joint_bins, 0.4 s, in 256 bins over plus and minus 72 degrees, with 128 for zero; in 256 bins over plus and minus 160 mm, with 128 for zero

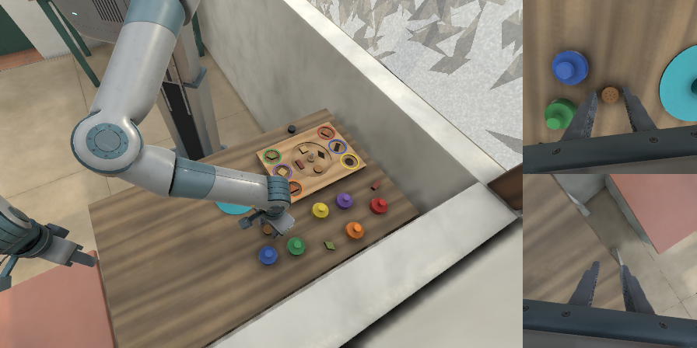R joints 75 0 -100 62 -99 75 -112, 657 73 99, 0 0 -100, -5 -100 0, 38. L joints 75 -4 119 101 113 65 41, 432 534 26, 0 0 -100, -54 -84 0, 47. Torso joints 893. Base. Camera 681 547 804, -49 -9 -87, -23 97 3

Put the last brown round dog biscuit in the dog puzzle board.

128 128 128 128 128 128 128 76 128 128 128 128 128 128 128 93 128 128 128 128
